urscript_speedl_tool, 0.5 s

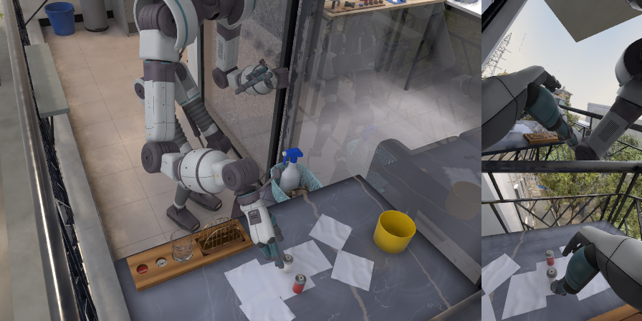R 160 941 701, 50 87 -3, -6 0 -100, 47, tips 22 12 153, 22 105 155, 8 54 93. L 53 765 1334, -80 16 -57, -28 75 60, 119, tips 21 14 152, 30 -130 154, 6 -130 154. Base. Camera 1767, 3 65 76, 100 -5 0

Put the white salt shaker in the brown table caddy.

speedl(in_tool([0.001, -0.001, 0.009, 0.00, 0.00, 0.00]), a=5) # right
rq_move(152) # right
set_thumb([0.000, 0.000, 0.000]) # right
set_index([0.001, -0.002, 0.000]) # right
set_middle([0.000, 0.000, 0.000]) # right
speedl(in_tool([0.000, 0.000, 0.000, 0.00, 0.00, 0.00]), a=5) # left
rq_move(0) # left
set_thumb([0.000, 0.000, 0.000]) # left
set_index([0.000, 0.000, 0.000]) # left
set_middle([0.000, 0.000, 0.000]) # left
set_base([0.000, 0.000, 0.000])
